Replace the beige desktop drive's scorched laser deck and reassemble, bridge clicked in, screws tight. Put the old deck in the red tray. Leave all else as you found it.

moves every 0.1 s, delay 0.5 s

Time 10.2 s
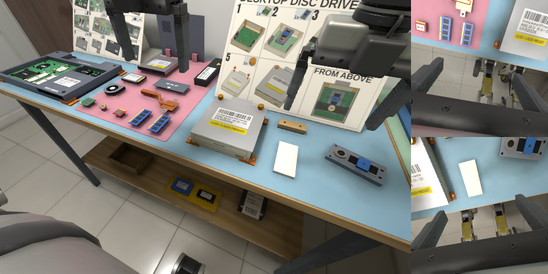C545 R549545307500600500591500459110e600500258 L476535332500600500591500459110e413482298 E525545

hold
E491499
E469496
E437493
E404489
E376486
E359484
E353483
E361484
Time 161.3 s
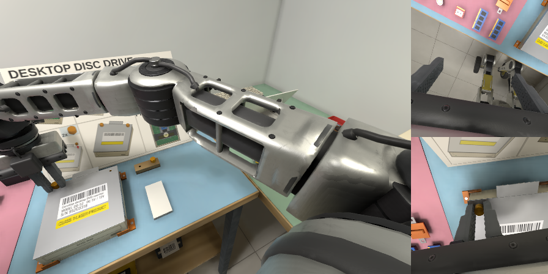C538 R411587314500600500594500535014e483527314 L398537251500600500576500565110e402484179 E460538

R501500500500561500500
R501500500500561499500
R502500500500561499500
R502500500500561499500
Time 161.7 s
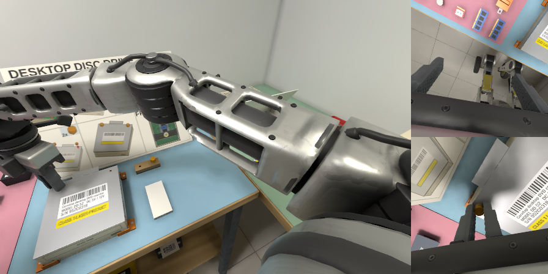C538 R411587314500600500586500449015e483526314 L398537252500600500576500565110e402484179 E460538

R501500500500561499500e499494497
R501500500500561499500
R501500500500561499500
R501500500499561500500
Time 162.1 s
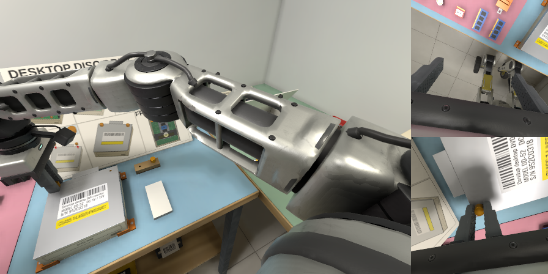C538 R411587314499600500514500401014e483525314 L398537251500600500576500565110e402484179 E460538

R501500500499560500500
R501500500500560500500
R501500500500561499500
R501500500500561499500
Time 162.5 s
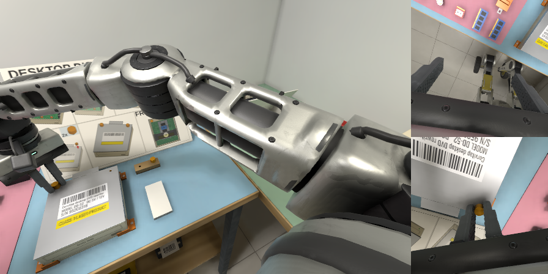C538 R411588314500600500431500427014e483523313 L398537252500600500576500565110e402484179 E460538

R500500500500561500500
R500500500500561500500
R500500499499562500500
R500500500499558500500e498493496
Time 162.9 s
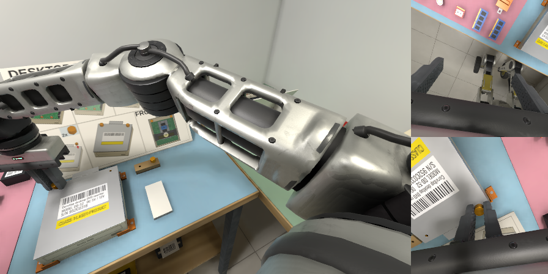C538 R411588314500600500400500507014e483522313 L398537251500600500576500565110e402484179 E460538

R500500500500537500500
hold
R500500500500503500500
hold
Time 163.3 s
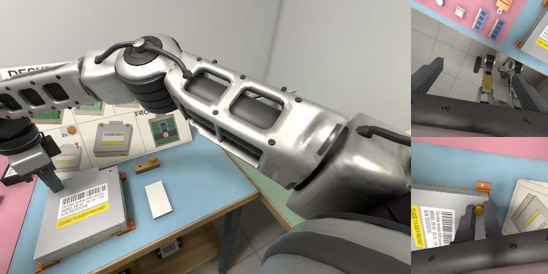C538 R411588314500600500443500582015e482520312 L398537251500600500576500565110e402484179 E460538

hold
R500500500500500500514
hold
hold
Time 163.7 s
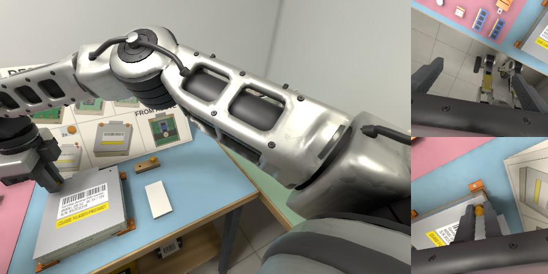C538 R411587314500600500472500596014e482519311 L398537251500600500576500565110e402484179 E460538

hold
R500498500
R502487501
R505477503500496500500
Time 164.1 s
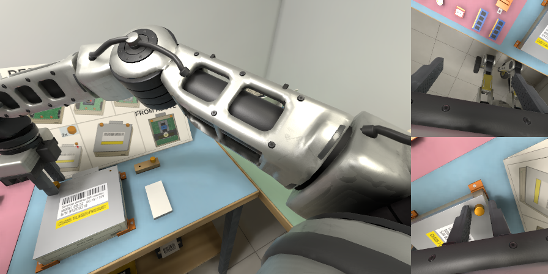C538 R411587314500600500473500596028e482519311 L398537252500600500576500565110e402484179 E460538

R509480505500477500500
R512489506500456500500
R515496508500446500500
R517499510500443500500
R519500510500442500500
R519501510500442500500
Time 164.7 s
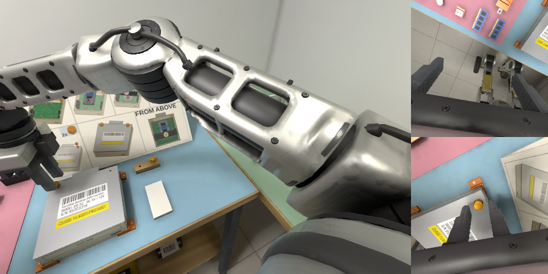C538 R413581315500600500467500594028e485515313 L398537252500600500576500565110e402484179 E460538

R519500510500443500500
R519500511500443500500
R518500511500442500500
R518500510500442500500
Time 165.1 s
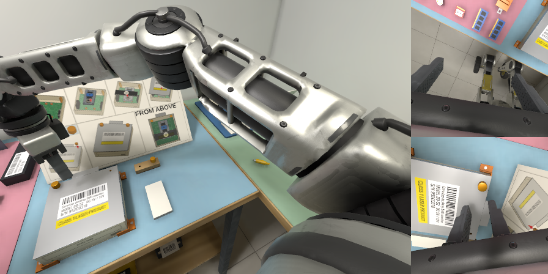C538 R419580319500600500410500543028e492514320 L398537251500600500576500565110e402484179 E460538

R519500510501442500500
R519500510501443500500
R519501510500443500500e517501510
R518500510500442500500
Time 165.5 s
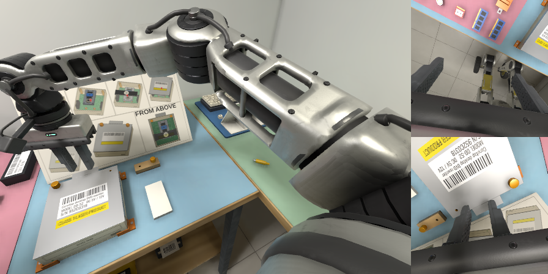C538 R427580323500600500408499461028e500515327 L398537251500600500576500565110e402484179 E460538

R518500511500442500500
R519500511500442499500
R519500510500443499500
R519500510500443500500
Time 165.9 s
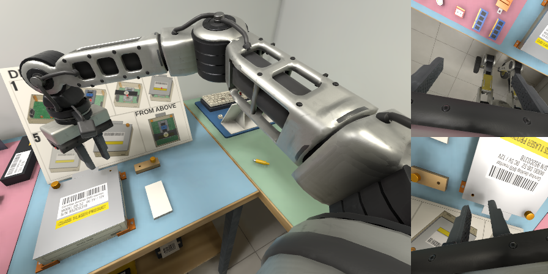C538 R435580327500600500468500405028e508516332 L398537251500600500576500565110e402484179 E460538

R519501510500442500500
R519500510500442500500
R518500510500442500500e519502505
R518500511500442500500e518501504
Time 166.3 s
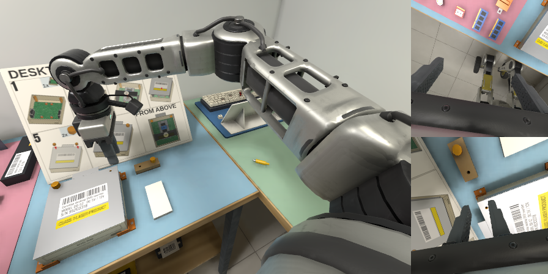C538 R443580332500600500550500414028e516519336 L398537251500600500576500565110e402484179 E460538

R517501510500442500500e517504504
R516502509500445500500e516504503
R514508507500456499500
R512513506500469499500
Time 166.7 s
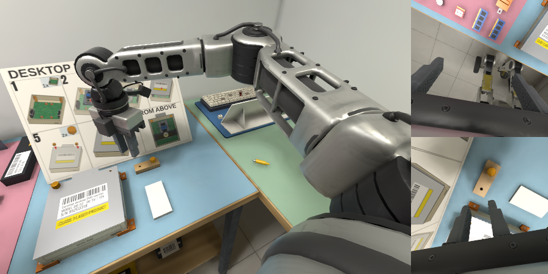C538 R451580336500600500598500480028e525521339 L398537251500600500576500565110e402484179 E460538

R507517504500483500500
R503518502
R500512500
hold
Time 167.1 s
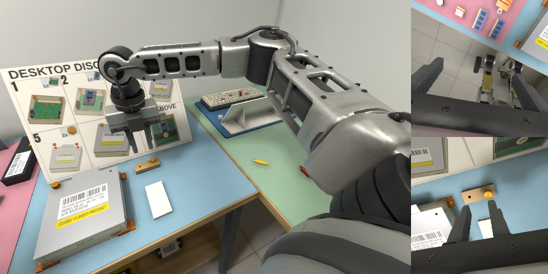C538 R458580340499600500582500558028e531522340 L398537251500600500576500565110e402484179 E460538

hold
hold
R499507500
R499514499
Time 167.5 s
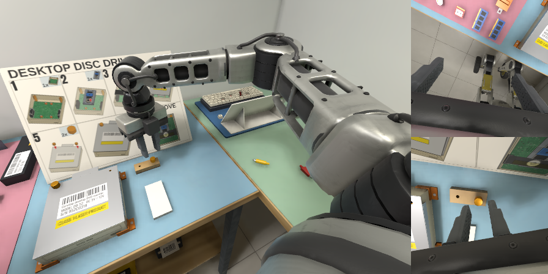C538 R461587342500600500567500574028e533525341 L398537251500600500576500565110e402484179 E460538

R500516499
R500513499
R500507500
R500503500
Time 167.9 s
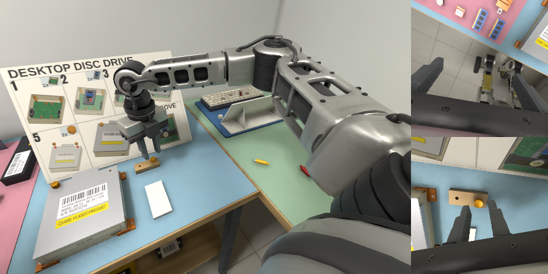C538 R461588342500600500568500574028e533526341 L398537252500600500576500565110e402484179 E460538

hold
R500500500500500500480
hold
hold
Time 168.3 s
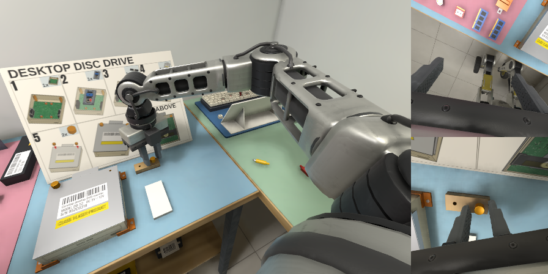C538 R461594341500600500568500574028e532528341 L398537251500600500576500565110e402484179 E460538

hold
hold
hold
R500487500
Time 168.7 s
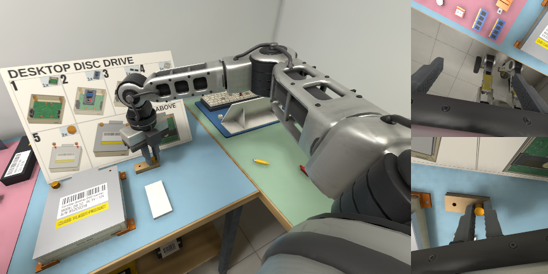C538 R461594341500600500568500574015e532528341 L398537251500600500576500565110e402484179 E460538

R498473499500499500500
R491462495500493500500
R481462489500486500500
R467475480500477500500
R456492474500470500500
R456502474500468499500e455498486
R463505478500472500500
